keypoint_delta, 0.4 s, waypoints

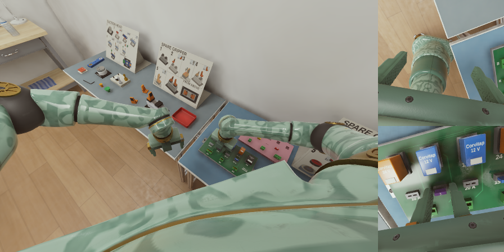R 162 657 305, 0 100 0, 79 0 -62, 29. L -91 543 246, 0 100 0, 95 0 30, 110. Base. Camera 700, 0 83 56, 100 0 0

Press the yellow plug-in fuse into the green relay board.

R501485501502501500502500500 L500500500
